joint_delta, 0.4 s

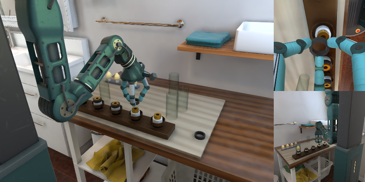R joints 6 -9 134 -17 -88 -157, 355 -59 121, 1 0 -100, -84 55 0, 33, tips 0 -25 152, 22 13 152, -21 12 152. Torso joints 760. Base. Camera -256 -492 528, 74 51 -44, 55 -84 -4

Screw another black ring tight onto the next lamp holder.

R519480485503533501485t500513495i484491493m516491492 B500500500
